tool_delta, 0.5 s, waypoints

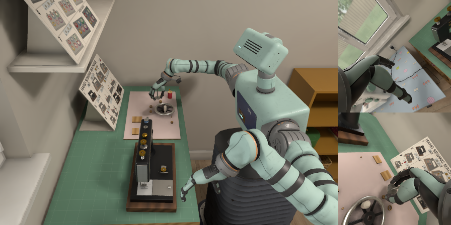R -39 835 1279, 0 100 0, -93 1 -36, 28, tips 13 20 104, 20 59 105, 5 60 105. L 107 623 475, 0 100 0, 98 0 18, 81, tips 13 10 103, 18 -89 104, 3 -90 105. Base. Camera 966, 2 59 81, 100 -3 0

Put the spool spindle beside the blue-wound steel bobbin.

R652579412500500497485t500503499i500499500m500498499 L500500500500500500500 B500500500
